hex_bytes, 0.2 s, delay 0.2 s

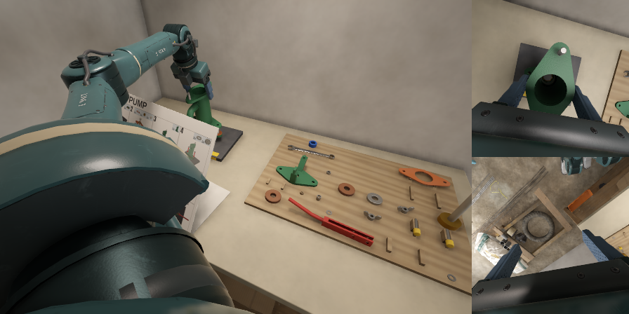R 489 187 -205, 0 100 0, -58 0 81, 110. L -126 347 753, 16 93 34, 91 0 -42, 76. Base. Head 54 40. Camera 558, 0 65 76, 100 0 0

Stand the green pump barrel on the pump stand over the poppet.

8008008008008008000007E97FD83A8008008006B5800800800800800
